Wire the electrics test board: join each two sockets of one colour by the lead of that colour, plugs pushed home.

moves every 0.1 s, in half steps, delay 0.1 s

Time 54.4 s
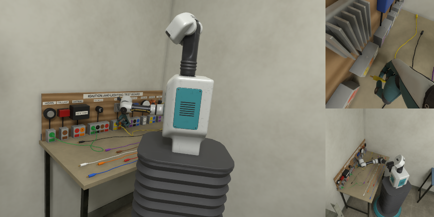C513 R434626614447584493560544567001t518535606i518557608m507545563r489542556l478542551e521576573

hold
hold
hold
R501492502
R497488507
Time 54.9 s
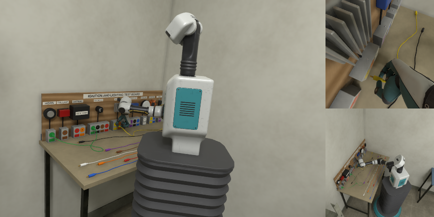C513 R433627615447584493561544566001t518535606i518557608m507545563r489542556l478542551e520576572

R494490509
R495494506
R493498505
R493496505
R495496503
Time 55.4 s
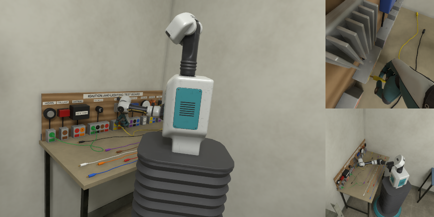C513 R432627617447584493561544566001t518535606i518557608m507545563r489542556l478542551e517577572

hold
hold
Rt502511494i502490494r500501500
Rt502513493i503488493
R499498498t503519488i504482488m500500501
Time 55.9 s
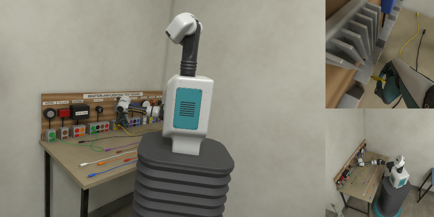C513 R431626618447584493561544566001t517535606i518557608m507545563r490543556l478542551e516578571

R496498498t504526482i506476482
R493498500t505528479i507474479
R489496502500502500500
R491496504500504500500i507474478m500500499
hold
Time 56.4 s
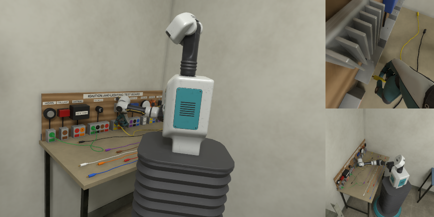C513 R430627618447585494562544565000t517537606i518557608m507545563r490543556l478542551e514579570

hold
hold
R492494503499504498500
R489494505498506497500
R487494506498508497500
